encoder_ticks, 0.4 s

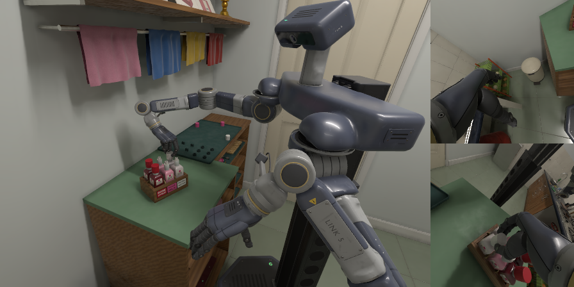R joints 35 87 -96 44 114 -114 -142, 498 -294 166, -1 0 -100, -91 42 1, 24, tips 15 27 124, 24 65 125, 6 67 125, -10 40 60, -21 39 54. L joints 101 62 -55 144 78 -101 27, 293 293 264, 0 0 -100, -100 0 0, 96, tips 15 12 123, 21 -106 124, 4 -106 125, -13 -107 122, -28 -104 102. Torso joints 583. Base. Camera 343 619 678, -6 -89 -45, -100 5 4
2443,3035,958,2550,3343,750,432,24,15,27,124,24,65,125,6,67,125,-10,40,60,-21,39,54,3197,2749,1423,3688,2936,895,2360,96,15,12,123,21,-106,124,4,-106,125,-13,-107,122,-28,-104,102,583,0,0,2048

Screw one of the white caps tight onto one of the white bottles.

2597,2998,1029,2676,3406,929,825,9,17,45,118,22,55,122,6,56,121,-10,41,57,-21,41,51,3198,2748,1420,3688,2933,896,2358,96,15,12,123,21,-106,124,4,-106,125,-13,-107,122,-28,-104,102,583,0,0,2048
